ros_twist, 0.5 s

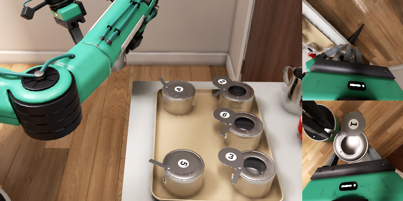R 599 -362 126, -7 42 -91, 99 17 1, 86. L 534 -307 157, 14 -31 -94, 23 94 -27, 12. Camera 74 -1050 663, 54 56 -63, 72 -69 0

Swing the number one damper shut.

right_twist: {linear: {x: 0.000, y: 0.000, z: 0.000}, angular: {x: 0.00, y: 0.00, z: 0.00}}
right_gripper: {position: 0.076}
left_twist: {linear: {x: 0.019, y: 0.034, z: -0.002}, angular: {x: 0.15, y: -0.35, z: -1.07}}
left_gripper: {position: 0.012}
